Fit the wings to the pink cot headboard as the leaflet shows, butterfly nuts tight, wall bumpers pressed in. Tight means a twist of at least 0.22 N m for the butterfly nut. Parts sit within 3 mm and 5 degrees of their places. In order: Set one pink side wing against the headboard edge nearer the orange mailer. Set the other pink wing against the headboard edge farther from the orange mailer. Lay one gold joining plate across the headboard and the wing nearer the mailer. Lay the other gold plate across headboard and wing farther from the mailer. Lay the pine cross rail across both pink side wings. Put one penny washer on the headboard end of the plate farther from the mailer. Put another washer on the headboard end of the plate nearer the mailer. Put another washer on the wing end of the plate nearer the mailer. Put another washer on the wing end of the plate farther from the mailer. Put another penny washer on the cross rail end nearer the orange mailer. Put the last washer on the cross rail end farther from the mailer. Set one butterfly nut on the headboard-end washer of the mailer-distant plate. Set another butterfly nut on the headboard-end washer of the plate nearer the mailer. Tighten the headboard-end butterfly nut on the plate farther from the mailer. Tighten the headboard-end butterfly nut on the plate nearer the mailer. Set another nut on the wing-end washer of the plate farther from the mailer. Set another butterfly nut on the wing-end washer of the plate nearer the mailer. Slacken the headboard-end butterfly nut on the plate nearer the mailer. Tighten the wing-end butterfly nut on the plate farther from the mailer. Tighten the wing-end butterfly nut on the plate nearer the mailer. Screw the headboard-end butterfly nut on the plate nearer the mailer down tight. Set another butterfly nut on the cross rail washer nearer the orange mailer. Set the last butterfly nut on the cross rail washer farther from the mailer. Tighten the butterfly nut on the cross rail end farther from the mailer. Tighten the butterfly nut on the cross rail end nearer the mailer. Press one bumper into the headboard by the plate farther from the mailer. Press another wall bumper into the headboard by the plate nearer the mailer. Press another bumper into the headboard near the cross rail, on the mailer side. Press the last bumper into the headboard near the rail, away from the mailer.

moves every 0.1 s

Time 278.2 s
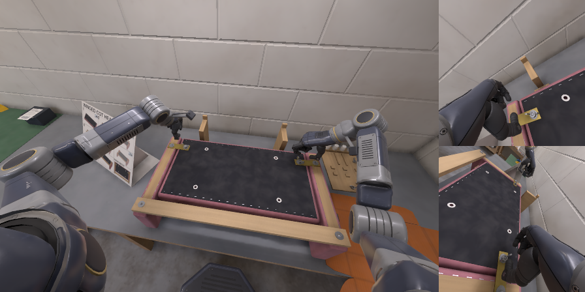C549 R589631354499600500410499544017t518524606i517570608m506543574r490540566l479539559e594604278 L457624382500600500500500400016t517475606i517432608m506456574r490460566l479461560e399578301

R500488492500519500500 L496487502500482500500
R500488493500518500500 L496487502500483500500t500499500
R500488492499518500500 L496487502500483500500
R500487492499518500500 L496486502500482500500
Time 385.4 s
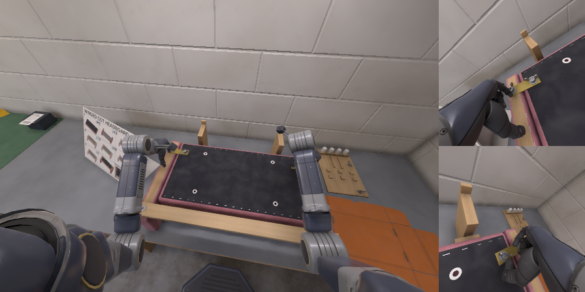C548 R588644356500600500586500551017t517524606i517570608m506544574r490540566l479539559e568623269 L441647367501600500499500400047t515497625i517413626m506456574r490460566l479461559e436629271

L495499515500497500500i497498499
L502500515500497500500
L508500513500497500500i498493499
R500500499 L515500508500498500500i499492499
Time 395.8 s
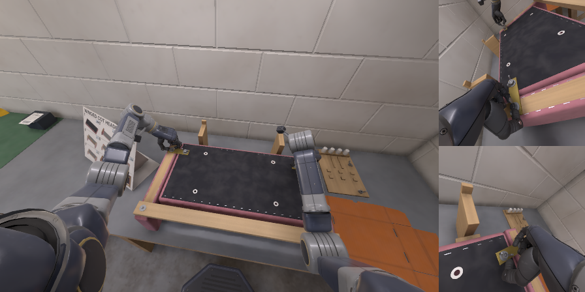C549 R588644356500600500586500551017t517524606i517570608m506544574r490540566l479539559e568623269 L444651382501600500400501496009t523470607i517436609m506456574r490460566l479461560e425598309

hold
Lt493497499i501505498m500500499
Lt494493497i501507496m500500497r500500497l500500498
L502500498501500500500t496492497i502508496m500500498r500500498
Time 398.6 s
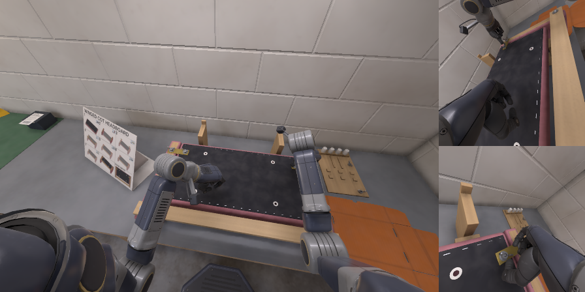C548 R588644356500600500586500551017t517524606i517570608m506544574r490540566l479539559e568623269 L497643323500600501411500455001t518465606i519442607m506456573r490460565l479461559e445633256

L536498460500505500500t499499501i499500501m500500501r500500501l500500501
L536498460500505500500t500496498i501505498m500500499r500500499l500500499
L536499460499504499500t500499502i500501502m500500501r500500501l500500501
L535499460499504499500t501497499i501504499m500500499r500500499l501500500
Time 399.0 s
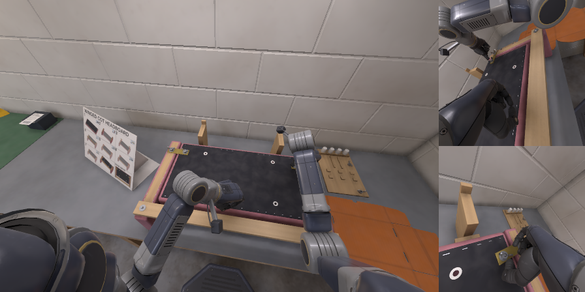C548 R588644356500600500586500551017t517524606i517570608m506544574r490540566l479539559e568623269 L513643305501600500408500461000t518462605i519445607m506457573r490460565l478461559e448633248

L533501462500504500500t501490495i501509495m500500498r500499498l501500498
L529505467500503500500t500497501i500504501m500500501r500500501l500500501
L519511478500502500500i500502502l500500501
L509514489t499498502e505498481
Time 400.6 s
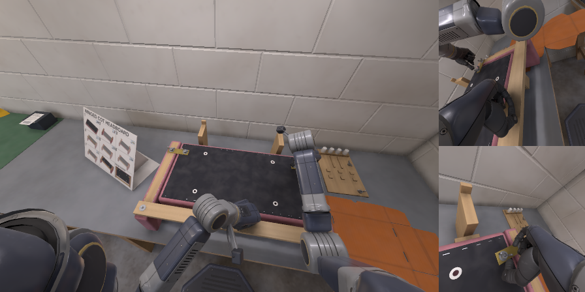C548 R588644356500600500586500551017t517524606i517570608m506544574r490540566l479539559e568623270 L524650294501600500406501465000t517459606i519448607m507457569r490459560l479460555e450632237

L498505500t503482488i503516489m500499499l500500499
Lt504478485i504519486m500500497r499499498l500500498
Lr499500497
Rt499498500i499502500 Lt504481487i504518488m500500497r500499497l500499498
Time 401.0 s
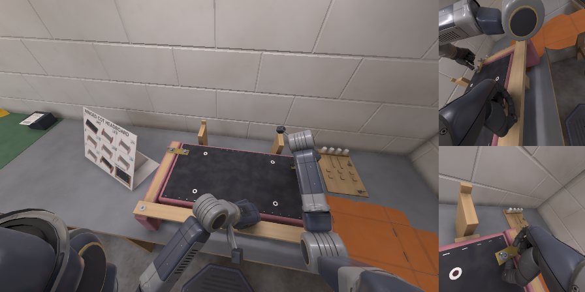C548 R588644356500600500586500551017t517524606i517570608m506544574r490540566l479539559e568623270 L524650294501600500406501465000t517458605i520448606m507456566r490459558l478460553e450632237

R497499499500498500500 Lt503484489i503516490m500500497l500499498
R495500499500496500500t499496500i499504500 Lt503486491i503514492m500499498r500499498l500499498
R495500498500495500500 Lt502487492i502512493m500499498r499499498
R495500498500495500500t500496500i500504500 Lt502488493i502511494
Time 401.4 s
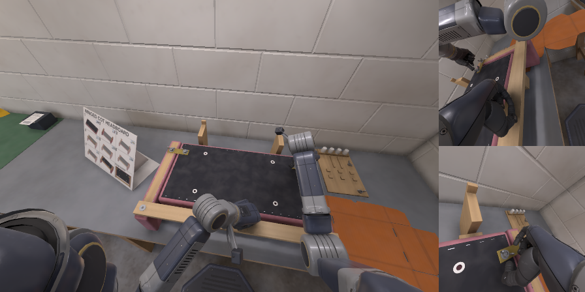C548 R587644356500600500583500556023t516520606i516574608m506544574r490540566l479539559e568624269 L524650294501600500406501465000t517458605i520448607m507455563r490457556l478458551e450632237

R495501498500495500500t500497500i500503500 Lt502492495i502508496m500499498r500499498l500499498
R495501498500495500500t499495501i499504500 Lt501497498i501504499m500499497r500499498
R495500498500495500500 L498505500500500501500t500500499i500501500m500500499r500499499l500500499
R495499499500495500500t499496503i499504504 Lm500501503r500501502l501501502
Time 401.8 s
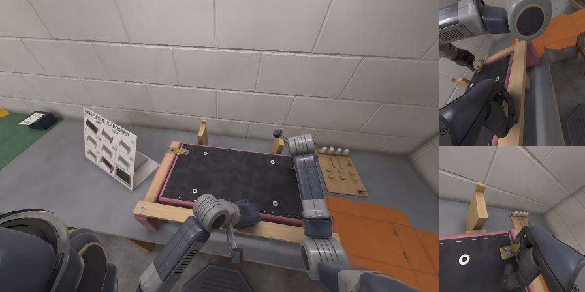C548 R584645355500600500578500563030t516515607i516578608m506544574r490540566l479539559e567625267 L524650294501600500406501465000t517459605i520449606m507455561r490457554l478458550e450632237

R495498498500495500500t499497503 Lt500497499i500502500m500501505r500501504l501502504
R496497498500495500500t500496505i500504506 Lt501493497i501506498
R496497498500495500500t500496505i500503504 Lt502490496i502508497m500500501r500500501l501500501
R495497498500495500500t500497505i500504506 Lm500500499r500500499l500499499
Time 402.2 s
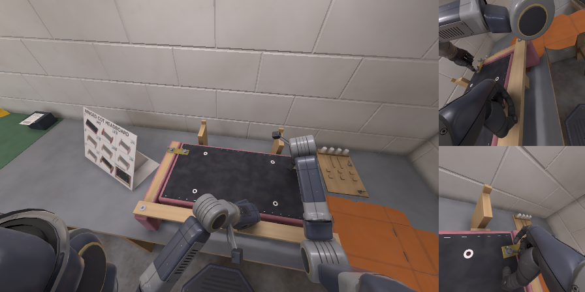C548 R583644355500600500573500568038t515511613i515583615m506544574r490540566l479539559e568626266 L524650294501600500406501465000t517459605i519449606m507456565r490458558l478459553e450632237

R495496498500495500500t500498505e504500498 Lm500500498r500499498l500499498
R496496498500495500500t500498504i500503505
R497496497500496500500t500497505i500503504
R496496497500495500500t500497504i500503505
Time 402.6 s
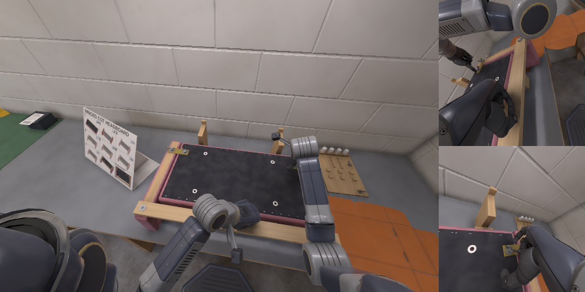C548 R582643354500600500568500573042t515508618i515587620m506544574r490540566l479539559e569626264 L524650294501600500406501465000t517459605i519449606m507456563r490457556l478458551e450632237

R496496498500495500500t500496506i500503505 Lm500499499
R496498498500496500500t502498505
R497505498t502499503
R499510499500499500500t502499501
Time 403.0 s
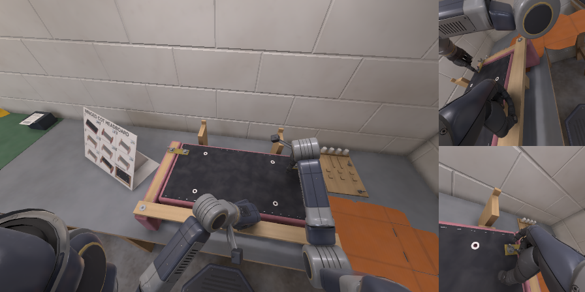C548 R580644353500600500564500577047t517504624i515590625m506544574r490540566l479539559e568627263 L524650294501600500406501465000t517459605i519449606m507455563r490457556l478458551e450632237

R499511499t500499500
R498509499t498499500
R493505495500499500500
R488501492500497500500
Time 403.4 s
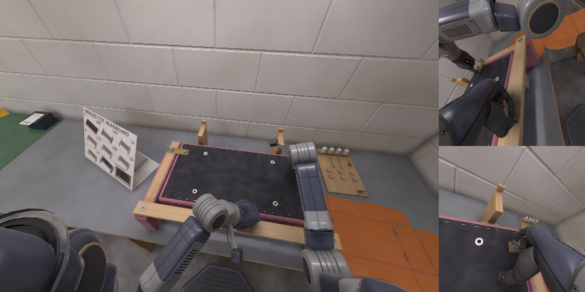C548 R578647352500600500563500578049t515503624i515592625m506544574r490540566l479539559e567628261 L524650294501600500406501465000t517459605i519449606m507455562r490457556l478458551e450632237

R489499489500496500500
R493500486500496500500
R498500484500497500500i501491502
R503499483500497500500i500488502
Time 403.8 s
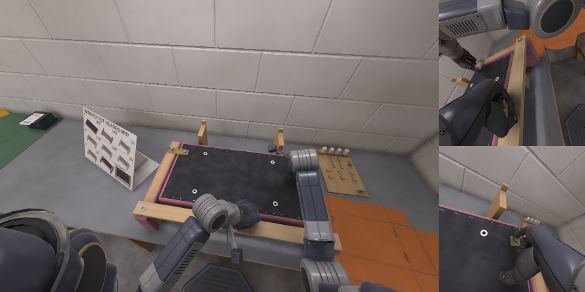C548 R577647347500600500558500581053t515503624i517599624m506544574r490540566l479539559e566630255 L524650293501600500406501465000t517459605i519449606m507455562r490457556l478458551e450632236

R509499485500497500500i499486502
R514500488499498500500i498484502
R518501493499498500500i497486501
R519500498500498500500
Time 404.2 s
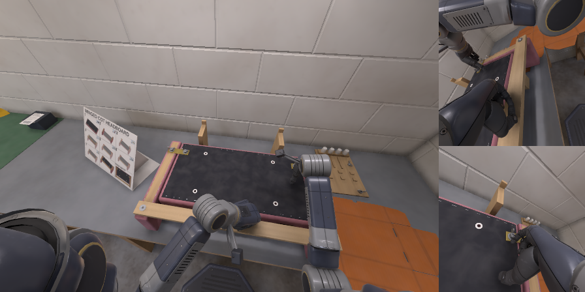C548 R582647344500600500553500585044t515503625i517582626m506544574r490540566l479539559e566631252 L524650294501600500406501465000t517459606i519449607m507455562r490457556l478458551e450632237

R517500504500498500500i496498499
R513500509500498500500i497503499
R508500512500498500500i498506499
R503497512500498499500i499509499 L498504500
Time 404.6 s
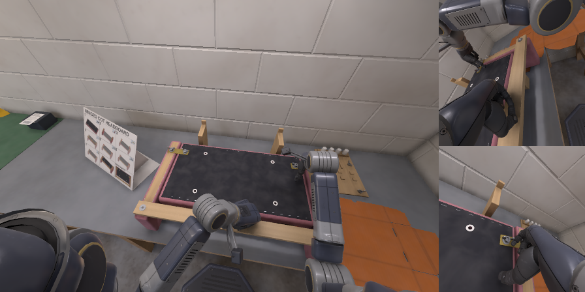C548 R587647348500600500550500587044t515503625i514581625m506544574r490540566l479539559e568630255 L524650294501600500406501465000t517459606i519449607m507455562r490457556l478458551e450632237

R500490507i500510500 L498503500
R499483503500500500500t500501499i501506496 L498502500
R501482501500503500500t500503497i501503499 L498501500
R504486500500506500500t500506500i501496500m500500499r500500499 L498500500r500500499
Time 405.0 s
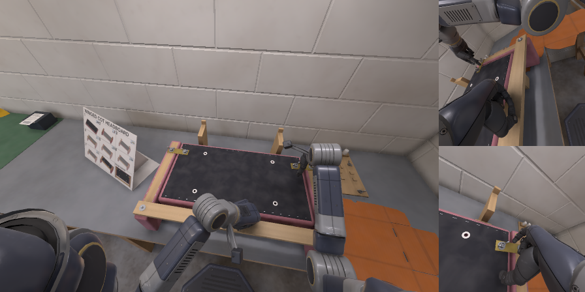C548 R588640349500600500552500585045t515506623i514588623m506544574r490540566l479539559e570628259 L524650294501600500406501465000t517459606i519449607m507455562r490457556l478458551e450632237

R506493500500507500500t500511500i501490501m500500497r500500497l500500498
R507498501500508500500t500499499i501498495m500500501r499500500l500500501
R507502501500508500500t500500492i500501492r500500501
R507504502500507500500i500503492m500500502
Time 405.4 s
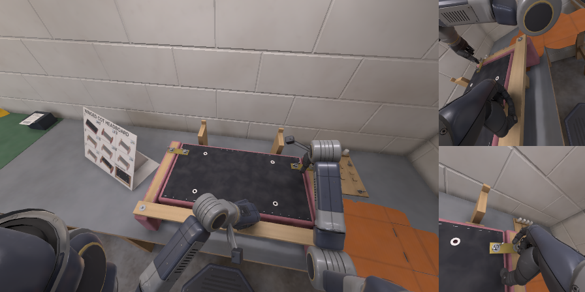C548 R591640350500600500562500578039t515509620i515583618m506544574r490540566l479539560e570627261 L524650294500600500406500465000t517459606i519449607m507455562r490457556l478458551e450632237

R507504503500507500500t500501493i500499493 Lt501493496i501506497m500500499r499499499l500499499
R507504503500508500500t500504491i500496492 Lt500499499i500501500
R508503502500508499500t501505492i501496493 Lm500501501r500500501l501500501
R509503501500507500500t501506493i501496495 Li501500500m500501504r500502503l501502502
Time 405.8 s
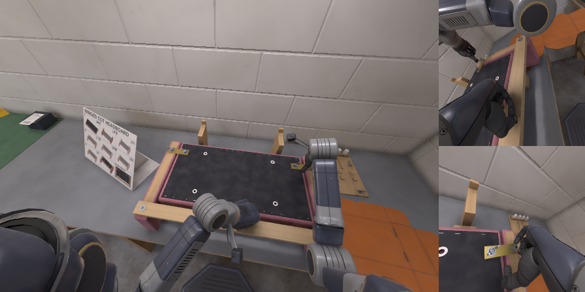C548 R595642351500600499571500571032t516514609i516579609m506544574r490540566l479539560e570626263 L524650294500600500406500465000t517460606i519449607m507455562r490457556l478458551e450632237

R509503501500507500500i501496498 Lm500501505r500502504l501502503
R509503502501508500500t500505498i500496499 Ll501501503
R509502502501508500500t500505499i500495500 Lr500500502
R509500502500507499500t500503499i500498499r500500499l500500499 Lm500500501r500500501
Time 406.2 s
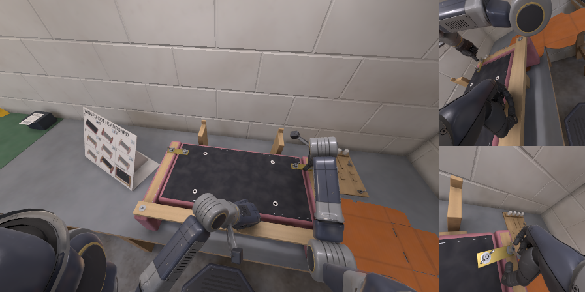C548 R599643353500600500579500562024t516520607i516574608m506544574r490540566l479539560e571625264 L524650294500600500406500465000t517460606i520448607m507456567r490458560l479459554e450632237

R508500501500507499500t501505499i501495499m500500497r500500497l500500498
R509499501500507500500t501503500i501495500m499500500r499500500l500499500
R511499502500507500500m500500501r500500501l500500501 Lm500500501
R511499503500507500500i500497501
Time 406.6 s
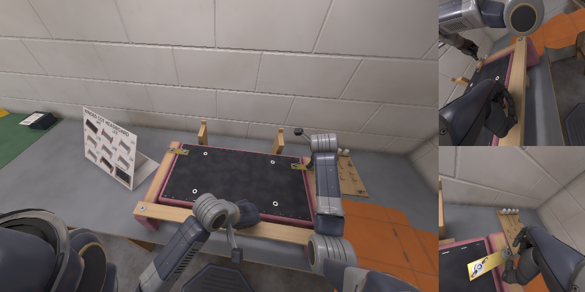C548 R604643354500600500585500553018t517523606i517569607m506544574r490540566l478539560e572624267 L524650294500600500406500465000t517460606i520448607m507456568r490458560l479459554e450632237

R507499501t500503500
R502500499500501500500t500499500i500499500 Lr500500501
Rt500503499i501496499m500500498r500500498l501500498
Rt500502500i500499500m500500499r499500500l501500500
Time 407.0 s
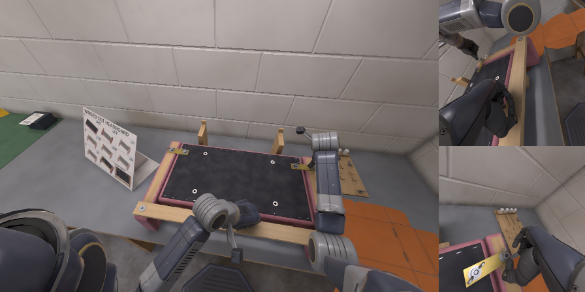C548 R605644354500600500586500551015t517525606i518566607m506544574r490540565l479539559e572623268 L524650294500600500406500465000t517460606i520448607m507456568r490458561l479459555e450632237

Rt500503499i500497499r500500499l500500499
Rt500501500i499502500m500500501r500500501l500500501
R498499500
Rt500499501
hold
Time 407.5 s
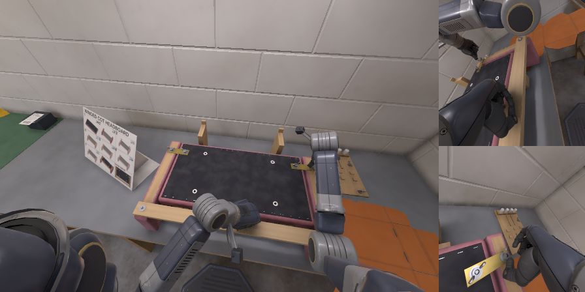C548 R605644354500600500586500551013t517527606i517567607m506544574r490540566l479539560e572623269 L524650294500600500406500465000t517460606i520448607m507456568r490458561l479459555e450632237

R499499499
hold
Rt500499500i500501500
R499499498t500497500i500502500 L500501499
R498499496500498500500t500499500i500501501 L500503499
R497500495500497500500t499496500i499504500 L499504499t501499499
R497500495500497500500t500498500i500501500 L499505499t502488493i501509494
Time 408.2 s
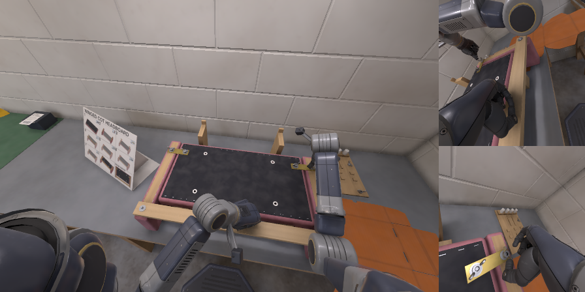C548 R604644353500600500585500553017t517524607i517570608m506544574r490540566l479539560e572624267 L524650294501600500406501465000t517460606i520449606m507456568r490458561l479459555e450632237

R498500496500497500500t499494500i499505500 L499506499t504479486i503517487m500500499r500500499
R498500496500497500500t500497500i500501500 L499507499t505475481i505521483m500500497r500500497l500500498
R498500495500497500500t499494500i499506500 L499509500t505476482
R498500495500497500500t500497500i500502500 L499510500m500500497r500499497
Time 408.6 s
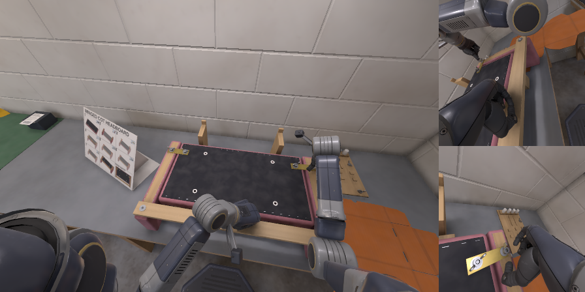C548 R604644352500600500583500556023t516520607i517573608m506544574r490540566l479539560e572625266 L524651294501600501406502465000t517459604i520449606m507456566r490458559l479459554e451632236

R498499496500497500500t499494502i499507502 Lt505475483i505522484m500499498r500499498l500499498
R498499497500497500500t500498502i500502501 Lm500499498r500499498
R498498496500497500500t499495505i499506506
R498496495500497500500i499503503 Lt505475482i505522483
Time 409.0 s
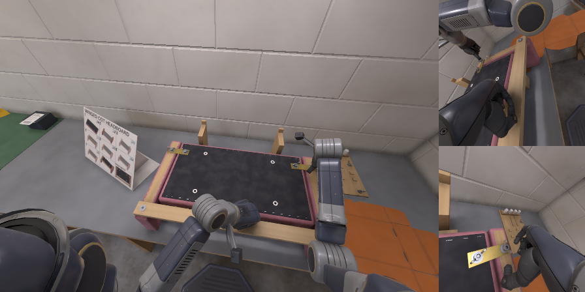C548 R603643350500600500580500561032t516514609i516579610m506544574r490540566l479539560e572626264 L524651294502600500406502465000t517459605i520449606m507455563r490457556l478458551e451632236

R498495495500497500500t499495507i499506508 Lt504479485i504518486m500499497r500499498l500499498
R498495496500497499500i500503504 Lt503484489i503514490
R498496496500497500500t500496507i500505508 Lt502488493i502510494r500499498
R499496495500497500500t500497505i500502504 Lt502493496i502506497m500499498r499499498l500499498
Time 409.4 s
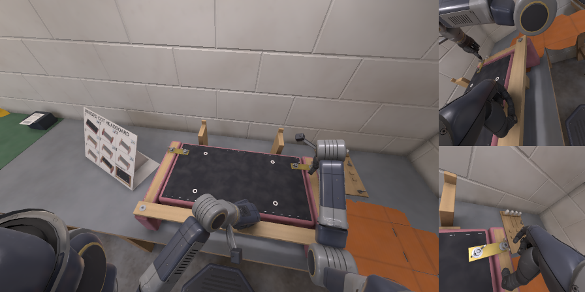C548 R602641348500600500577500564041t515509617i515585618m506544574r490540566l479539560e571626262 L524651294502600500406502465000t517459605i520449606m507454561r490456554l478457549e451632236

R499496495500497500500t500496506i500505507 Lt502490495i502509496m500500499l500499499
R498495495500497500500t502497505 L499510498t503481488i502516489m500501502r500500501l501501501
R499498495500498500500 Lt504477484i501519487l501501502
R500504497t502499502e503501496 Li504520484r500500502
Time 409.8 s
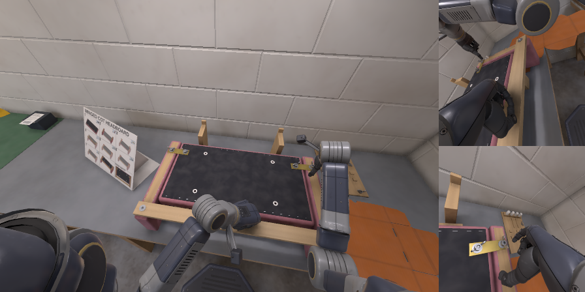C548 R601640346500600500574500567048t516504624i515591625m506544574r490540566l479539560e571627261 L524651294502600500406502465000t516459604i520449605m507454561r490456555l478458549e451632236

R500508500t501499501 Lt506476483i505521484
R499509501t499499500
R499506501t498499500
R499503500
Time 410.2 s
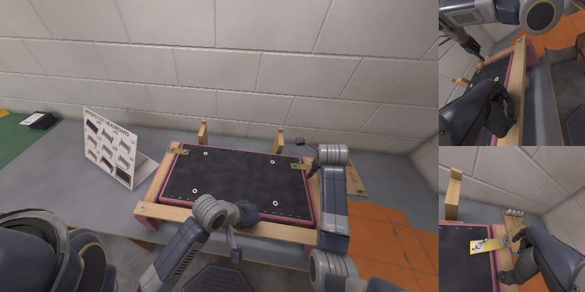C548 R601643346500600500574500568048t516503624i515590625m506544574r490540566l479539560e571628259 L524651294502600500406502465000t516458604i520449606m507455562r490456556l478458550e451632236

Rt499500500
hold
Lt505480487i504518488m500499498r500499498l500499499
Lt504484490i503514491l500499498
R500500501 Lt503488493i502510494m500499497r500499498
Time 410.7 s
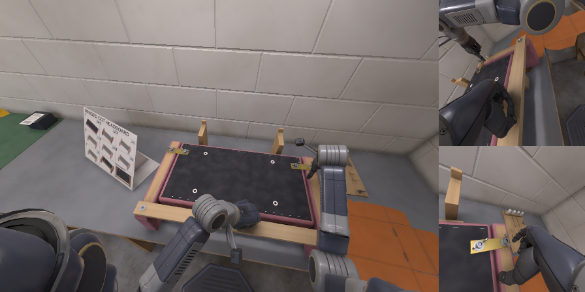C548 R601643346500600500574500568049t515503624i515590625m506544574r490540566l479539560e571628259 L524651294502600500406502465000t516459604i520449605m507454560r490456554l478457549e451632236

R501500502 Lt502493496i501506497r500499498l500499498
Lt502498499i501501500m500499498
Lt501500501i500499502m500501501r499500500l500501501
Lt501501501m500502504r500501503l501502504
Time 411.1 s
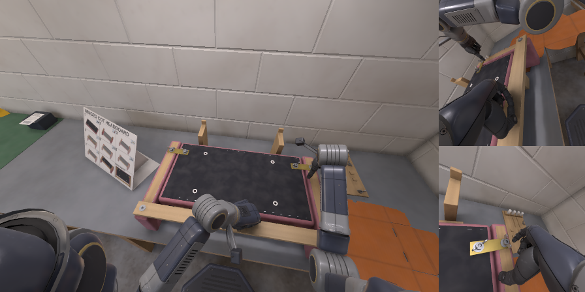C548 R602644347500600500574500568049t515503624i515590625m506544574r490540566l479539560e571627259 L524651294502600500406502465000t517460603i521449604m507454559r490456554l477457548e451632236

Lt501495499i500503500m500502507r500502505l501503505
R498500497 Lt503484492i502512493l501502504
R495503492500498500500 L498510500t505476484i504519486
R491505488500496500500 L498511500t505476484i504520486m500500499r500499499l501500500
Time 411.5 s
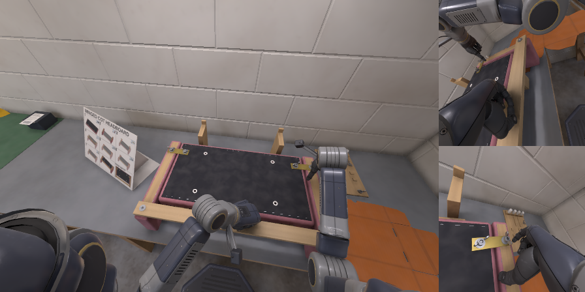C548 R600644344500600500572500569049t515503624i515590625m506544574r490540566l479539560e570628258 L524651294502600500406502465000t516459603i520449604m507456566r490458558l478459553e451632236

R488503490500495500500 L498512501l500499499
R487501496500495500500 Lm500499498r500499498
R486501504500494500500 Lt506476484i505521485l500499499
R487500509500494500500i501496501 L498513501t506475484m500499499
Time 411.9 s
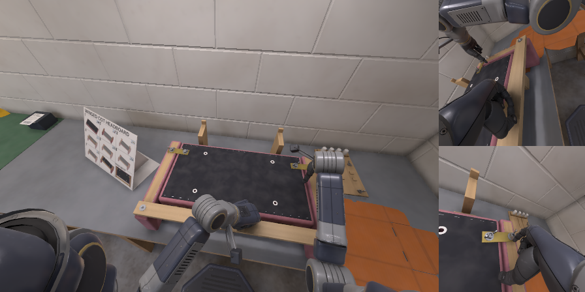C548 R595645344500600500567499575050t515503624i513592625m506544574r490540566l479539560e568630255 L524651294502600501406502465000t516459604i520449605m507455564r490457557l478458551e451632236

R491500513500495500500
R497500516500495500500i502497501 Li505521485
R504500516500494500500i502500500 Lt505478485i504520486m500500498r499499498l500499499
R509501513500495500500i502502500 Lt504482489i503516490m500499497l500499498
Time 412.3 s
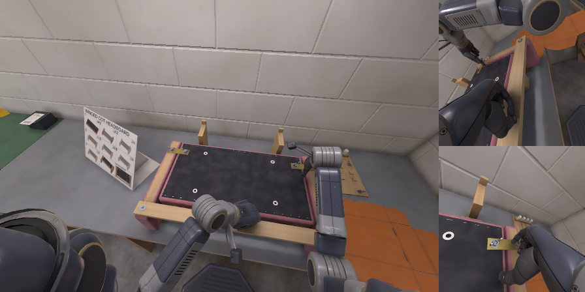C548 R595645350501600500560499580046t515503624i516585626m506544574r490540566l479539560e570628258 L525651294503600501406503465000t516459604i520449605m507454562r490456556l478458551e451632236

R514501508500495500500i501504500 Lt504486492i503512493r500499498
R517500502500495500500i500506500 Lt503490495i502508496m500499497r500499498l500499498
R518500496500495500500i499506499 Lt502495498i501504499r500499498
R516500490500495500500i499506499 Lt501499501i500500502
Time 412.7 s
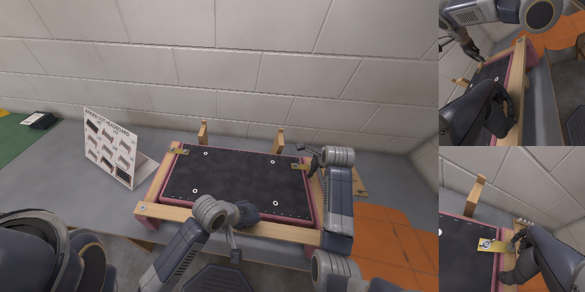C548 R601645349500600500554500584048t515503624i517589626m506544574r490540566l479539560e573627259 L525651294503600501406503465000t517459603i520449604m507454559r490456554l477456548e451632235

R512500485500496500500i498505499 Lt501499502m500501503r500501501l501501502
R507500483500496500500 Lt501494499i500504500m499502506r500502504l501502504
R501501482500496500500i497500500 Lt503484493i502513494m499502506r500502505l501503504
R495501484500496500500i498497500 Lt505476485i504520486r500501503l501501502
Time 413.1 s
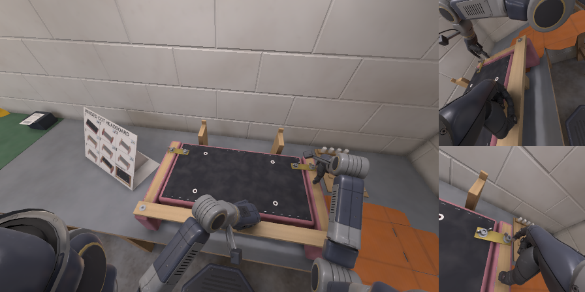C548 R603645343500600501548499588052t515503624i515597625m506544574r490540566l479539560e571629254 L524651294503600501406503465000t517459603i520449604m506456565r490458558l478459552e451632235

R490501489499495500500i498494500 Lm500499500r500499500
R486501496499495500500i499492501 Li505521485m500499499r500499498l500499499
R485501503500495500500i500492501 Lt506476484m500499498
R486500508500495500500i502492501 Lt506475484
